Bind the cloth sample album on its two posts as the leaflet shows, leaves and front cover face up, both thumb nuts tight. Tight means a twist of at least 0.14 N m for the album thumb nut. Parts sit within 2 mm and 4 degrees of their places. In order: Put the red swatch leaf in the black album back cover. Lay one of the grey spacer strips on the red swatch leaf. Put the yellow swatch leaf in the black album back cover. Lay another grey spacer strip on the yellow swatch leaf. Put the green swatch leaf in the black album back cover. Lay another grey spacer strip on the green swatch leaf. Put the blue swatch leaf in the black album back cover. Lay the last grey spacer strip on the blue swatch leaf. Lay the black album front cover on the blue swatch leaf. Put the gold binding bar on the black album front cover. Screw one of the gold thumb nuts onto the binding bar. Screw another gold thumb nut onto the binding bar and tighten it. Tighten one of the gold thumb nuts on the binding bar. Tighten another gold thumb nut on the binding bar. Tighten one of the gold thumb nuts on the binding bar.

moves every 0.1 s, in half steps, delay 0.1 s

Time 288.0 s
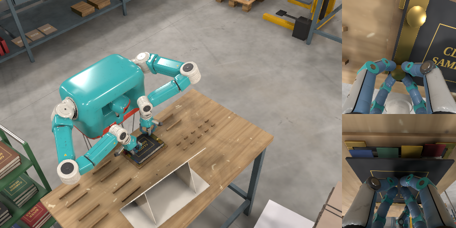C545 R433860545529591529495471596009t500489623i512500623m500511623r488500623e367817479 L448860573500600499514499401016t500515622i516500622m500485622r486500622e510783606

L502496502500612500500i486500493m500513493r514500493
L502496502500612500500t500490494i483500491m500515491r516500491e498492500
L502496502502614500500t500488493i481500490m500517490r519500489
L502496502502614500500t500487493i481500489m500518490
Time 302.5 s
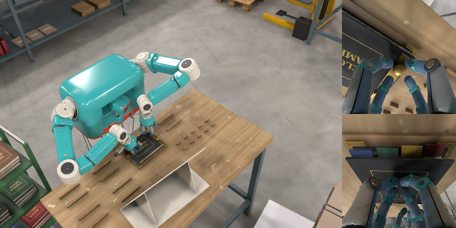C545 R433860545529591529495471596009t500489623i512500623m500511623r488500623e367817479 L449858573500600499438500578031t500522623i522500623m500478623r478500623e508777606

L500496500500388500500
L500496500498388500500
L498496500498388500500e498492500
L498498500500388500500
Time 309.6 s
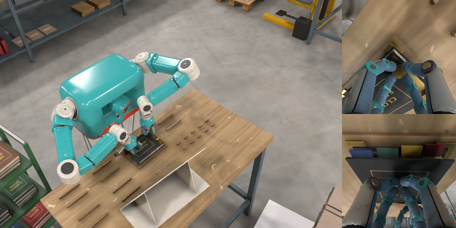C545 R433860545529591529495471596009t500489623i512500623m500511623r488500623e367817479 L449860573500600499576501565016t500515621i515500622m500485622r485500622e508777606

Li474501483m501524485r523501486
Lt500489494i481501489m501516491r516501491
Lt500487493i480501488m501518489r518501490
Lt500485492i477501486m501521488r520501488
Lt500488493i481501489m501517490r517501490
Lt500496498i493500497m500506497r506500497
Lt500501500i501500500m500499500r499500500
Lt500502500i502500500m500498500r498500500
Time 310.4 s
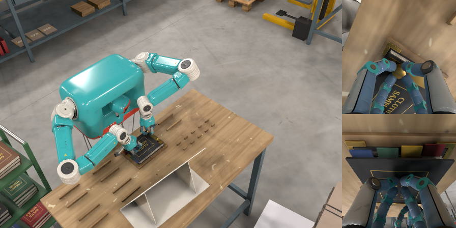C545 R433860545529591529495471596009t500489623i512500623m500511623r488500623e367817479 L449860573500600500584500555017t500515622i515500622m500484622r485500622e508777605

L500498500t500503500i503500500m500497500r497500500
hold
hold
Lt500502500i503500500m500498500r498500500
L498496500t500502501m500498501r497500501
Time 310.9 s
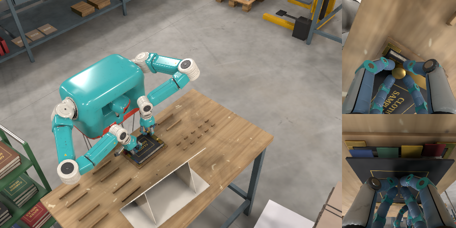C545 R433860545529591529495471596009t500489623i512500623m500511623r488500623e367817479 L449860573500600500584500555023t500518622i518500622m500481622r482500622e508777605

L500490500t500503501i503500501m500497501
Rt500493502 L500484498498494500500
L500486498498458500500e496484502
L500492500500416500500i501500500r499500500
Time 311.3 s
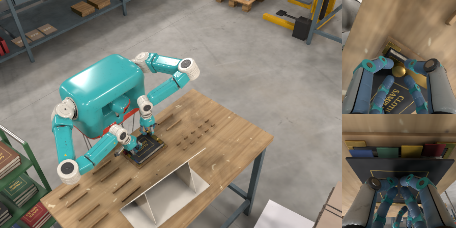C545 R433860545529591529495471596009t500489623i512500623m500511623r488500623e367817479 L449858573500600499583500556029t500521623i521500623m500479623r479500623e508776606

L500496500500394500500
Rt500494503 L500498500500390500500
L500498500500388500500
L500496500500388500500e494490499
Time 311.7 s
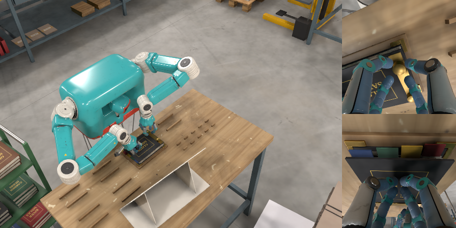C545 R433860545529591529495471596010t500488623i512500623m500511623r488500623e367817479 L449858573500600500527500596030t500522623i522500623m500478623r478500623e507775606

L500496500500388498500
L498496500500388498500
L500498500500386500500
L500498500498386500500
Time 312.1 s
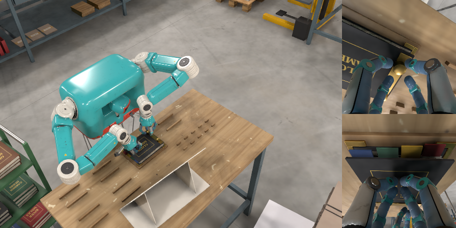C545 R433860545529591529495471596010t500488623i512500623m500511623r488500623e367817479 L449858573500600500447500585030t500522623i522500623m500478623r478500623e506774605

L500498502498388500500
L500496502500388500500e496490500
L500496500500388500500
Rt500495503 L498496500500388498500
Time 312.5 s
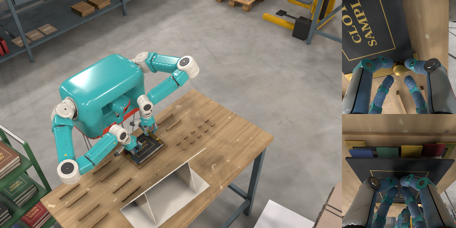C545 R433860545529591529495471596010t500488623i512500623m500511623r488500623e367817479 L449858573499600500402500518030t500522623i522500623m500478623r478500623e506773606

L498498500500388498500
L500498500500386500500
L500496500498386500500e496490500
L500496502498388500500
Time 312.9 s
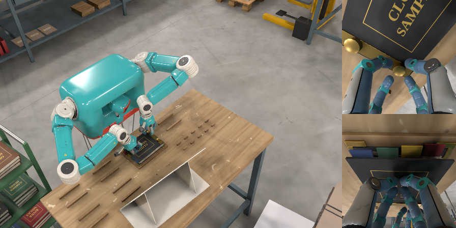C545 R433860545529591529495471596009t500489623i512500623m500511623r488500623e367817479 L449858573500600500421500439030t500522623i522500623m500478623r478500623e506772605

L500496502500388498500
L500498500500388500500
L500498500500388500500e494490499
L500498500500388500500
